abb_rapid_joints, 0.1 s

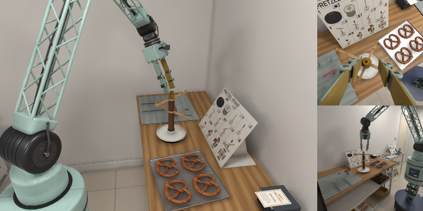R joints 37 29 102 -30 52 -71, 549 -549 339, -23 -32 -92, -80 60 -1, 52. Torso joints 155. Base. Camera -647 -336 862, 88 -11 -47, -14 -99 -2
MoveAbsJ [36.6,29.5,101.7,-29.5,52.4,-70.6], vmax, fine, tool0;
g_MoveTo 52.2;
Set_torso [154.7];
Set_base [0.0,0.0,0.0];

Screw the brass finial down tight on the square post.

MoveAbsJ [37.8,30.7,98.5,-24.7,56.2,-67.0], vmax, fine, tool0;
Set_base [0.1,0.0,0.0];
